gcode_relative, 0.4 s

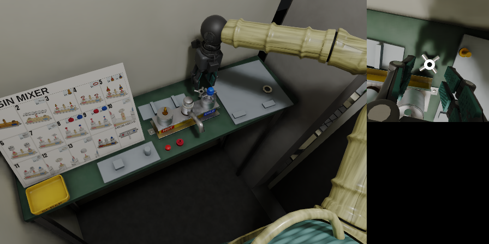R 750 -173 87, 0 0 -100, 7 -100 0, 54. Base. Camera 147 155 832, 50 -22 -84, -29 -95 8

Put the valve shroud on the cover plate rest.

G91 G1 X-23.4 Y36.6 Z66.7 A0.2 B0.0 C-12.6 S63.8
